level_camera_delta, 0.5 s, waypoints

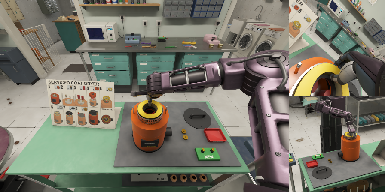R 26 400 403, 0 100 0, 0 0 100, 16, tips 13 25 104, 20 53 105, 5 53 105, -9 34 53, -18 33 48. Base. Camera 653, 0 66 75, 100 0 0

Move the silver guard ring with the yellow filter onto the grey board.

R520435498500500499486t502523491i498488496m500490496r500500496l500500496 B500500500
